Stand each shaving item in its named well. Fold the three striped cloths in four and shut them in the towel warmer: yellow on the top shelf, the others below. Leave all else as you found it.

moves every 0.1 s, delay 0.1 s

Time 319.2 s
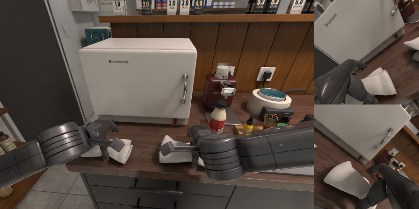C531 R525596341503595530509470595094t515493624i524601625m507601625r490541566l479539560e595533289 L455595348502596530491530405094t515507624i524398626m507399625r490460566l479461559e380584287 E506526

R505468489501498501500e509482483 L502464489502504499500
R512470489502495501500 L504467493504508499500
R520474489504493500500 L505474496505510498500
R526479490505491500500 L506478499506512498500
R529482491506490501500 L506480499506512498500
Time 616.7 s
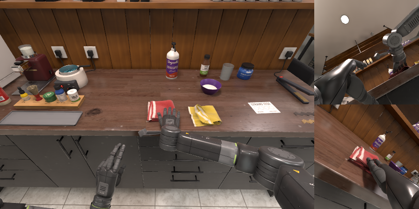C539 R507643376504594535509465593030t556604574i527643597m504654602r482645597l460623585e576599303 L462635332525512596497599488096t515512623i524394624m507394625r490459566l479461560e388607276 E500539

R501500499
R502500499500499500500
R503500500500498500500m500499500
R504500500500496500500
R505500501500495500500m500499499
R505500501500495500500
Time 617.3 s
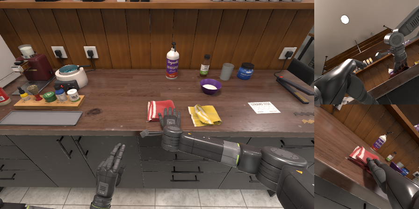C539 R508643377502593536506464593030t556604574i527643597m504653602r482645597l460623585e577599303 L462635332525512596497599488096t515512623i524394624m507394625r490459566l479461560e388607276 E500539

R506500501500495500500 L501499500
R506500501500494500500m500500501
R505500500499494500500
R504500500499495501500m500499502
R503499499500495501500i499500501
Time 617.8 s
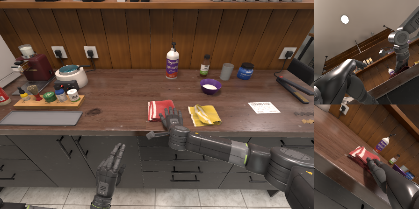C539 R510644377499594535496465593030t556604574i527644596m504654601r482645597l460623585e582598302 L462635333525512596497599488096t515512623i524394624m507394625r490459566l479461560e388607276 E500539

R503500499500495500500
R503500499500494500500m501499502
R503500499500494500500
R503500499499494500500
R502500499499494500500
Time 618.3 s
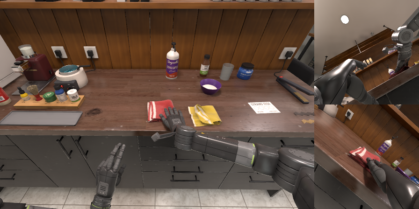C539 R512644377496593536488464593030t556604574i526644596m504654602r482645597l460623585e586597300 L462635333525512596497599488096t515512623i524394624m507394625r490459566l479461560e388607276 E500539

R502500498499494500500
R502500498500494500500i501499500
R502500498500494500500
R501500498500495500500
R502500498499495500500i500499501
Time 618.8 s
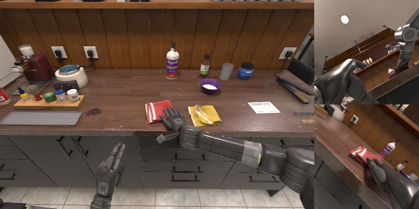C539 R512644377492593535479464591030t556604574i527644596m504654602r482645597l460623585e590595299 L462635333525512596497599488096t515512623i524394624m507394625r490459566l479461560e388607276 E500539

R501500498499494500500
R501500498500494500500
R501500498500494500500
R501500498499495500500m502498502
R501500499499495500500i500499502
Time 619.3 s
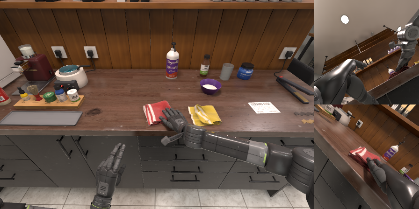C539 R513644376489593534470464588030t556604574i527644596m504654602r482645597l460623585e593594298 L462635333525512596497599488096t515512623i524394624m507394625r490459566l479461560e388607276 E500539

R501500498500494500500
R501500498500494500500
R500500498499494500500
R500500498499494500500
R500500498499494500500
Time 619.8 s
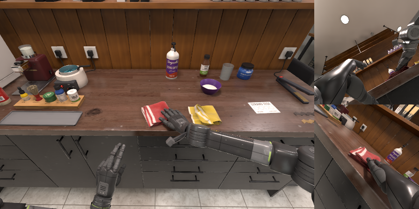C539 R513644375485593533462464585030t556604574i527644597m505653602r482645597l460623585e595591298 L462635333525512596497599488096t515512623i524394624m507394625r490459566l479461560e387607276 E500539

R500500498500494499500
R500500498500494499500m501498502
R500500498499494500500
R500500498499495500500
R500500498499495500500
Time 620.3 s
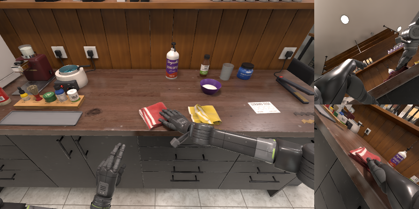C539 R513644375482593531453464581030t556604574i527644597m504653602r482645597l460623585e597589298 L462635333525512596497599488096t515512623i524394624m507394625r490459566l479461560e387607276 E500539

R499500498500494499500
R499500499500494499500
R498500498499494500500
R499500498499494500500i500498501
R499500498499494499500
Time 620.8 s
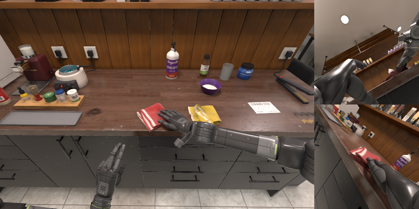C539 R512644374479593529446464576030t556604574i527643597m504653602r482645597l460623585e597586299 L462635333525512596497599488096t515512623i524394624m507394625r490459566l479461560e387607276 E500539

R499500498500494499500
R498500498500494500500i501499501
R498500498499494500500
R498500498499494499500
R497500498499494499500
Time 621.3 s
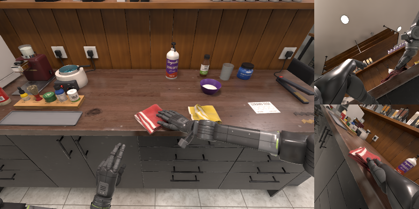C539 R511644373476593527438464570029t556604574i527643596m504653602r482645597l460623585e598582300 L462635333525512596497599488096t515512623i524394624m507394625r490459566l479461560e387607276 E500539

R497500498500495499500
R498500498500495500500
R498500497499494500500
R498500497499494499500
R497499498500494499500i500499502
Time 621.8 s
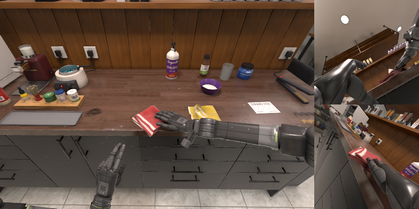C539 R510644373474593524432464564029t556604574i527643596m505653602r482645597l460623585e596576303 L462635333525512596497599488096t515512623i524394624m507394625r490459566l479461560e387607276 E500539

R497500498500494499500
R497500498499494499500
R497500497499494499500i500499501
R497500498500494500500m500499503
R496501497500494500500
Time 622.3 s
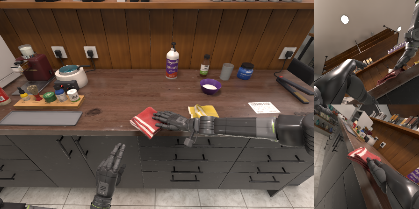C539 R509644372472593522426464557030t556604574i527643597m504653602r482645597l460623585e594569306 L462635333525512596497599488096t515512623i524394624m507394625r490459566l479461560e388607276 E500539

R496500497499494499500
R496500497499494499500
R496500498500494499500
R497500498500495499500m501498502
R496500497499494499500
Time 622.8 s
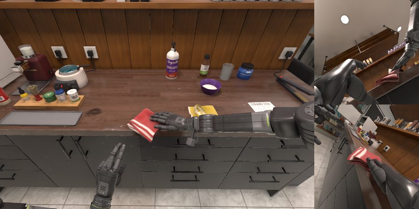C539 R507644371470593519421464549030t556604574i527643597m504654602r482645597l460623585e589564309 L462635333525512596497599488096t515512623i524394624m507394625r490459566l479461560e388607276 E500539

R496501497499494499500
R495500497500494499500
R496501497500494499500
R495500497500494499500m502498502
R495500497499494499500
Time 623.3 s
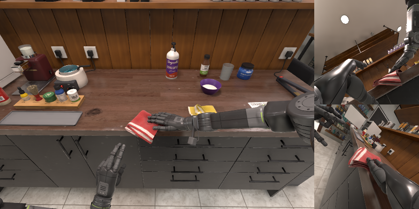C539 R505644370468593516416464541030t556604574i527643597m504653602r482645597l460623585e585560312 L462635333525512596497599488096t515512623i524394624m507394625r490459566l479461560e388607276 E500539

R496500497499495499500
R496501497500495499500
R497501498500496499500
R498500498
R498500498500498499500
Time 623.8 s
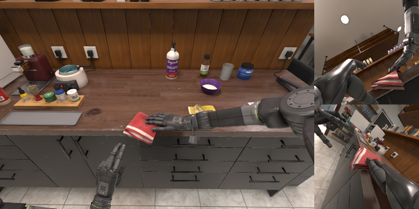C540 R503644370467593514413464535030t556604574i527643597m505653602r482645597l460623585e581558314 L462635333525512596497599488096t515512623i524394624m507394625r490459566l479461560e388607276 E500539

hold
hold
hold
hold
hold
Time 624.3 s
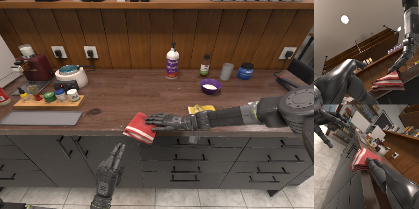C540 R503644369467593513413464534030t556604574i527643597m505653602r482645597l460623585e580558314 L462635333525512596497599488096t515512623i524394624m507394625r490459566l479461560e388607276 E500539

R500500499m501498503r500499501
R500500500499499499500
R500500502499498499500i501499502
R499500504500497499500
R499500505500497499500m500498502
